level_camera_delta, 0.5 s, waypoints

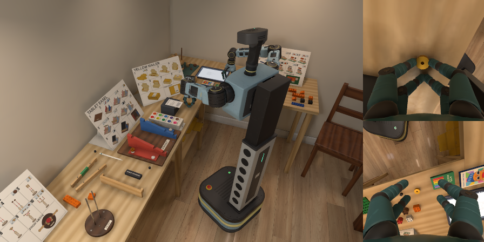R 400 1072 1852, 0 100 1, -80 0 61, 56, tips 18 -37 131, 19 36 131, -19 36 131, -19 -36 131. L 78 1197 1658, 0 100 0, 99 0 -13, 19, tips 19 16 129, 19 -20 131, -19 -3 131, -19 6 131. Base. Camera 1212, 1 64 77, 100 -1 0

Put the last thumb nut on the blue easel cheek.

R520507517500500500501t500500500i500500500m500500500 L500470500500500500485t499474486i500541472m500539464r500461466 B500500500
